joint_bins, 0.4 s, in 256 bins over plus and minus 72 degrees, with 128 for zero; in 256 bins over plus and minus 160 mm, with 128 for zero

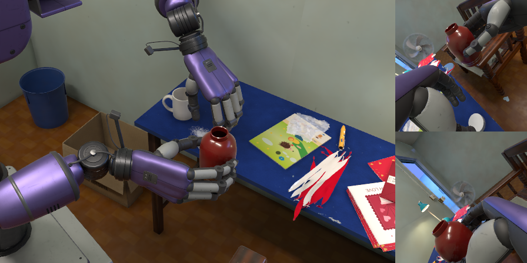R joints 45 -8 -83 82 -31 -38 156, 616 494 186, 7 98 -18, 100 -7 0, 96, tips 26 22 217, 36 144 219, 6 145 219, -22 142 213, -47 152 192. L joints 100 115 -120 138 47 -44 38, 437 626 108, 0 0 -100, -100 1 0, 73, tips 26 -32 218, 37 -132 220, 7 -132 219, -21 -133 213, -48 -137 191. Torso joints 415. Camera 1274 -189 1132, -54 50 -67, 66 75 3

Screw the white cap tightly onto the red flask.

128 128 128 128 128 128 128 124 129 128 128 128 128 128 128 128 128 127 129 129 128 128 128 127 127 124 127 123 131 132 111 128 128 128 128 128 128 128 128 128 128 128 128 128 128 128 128
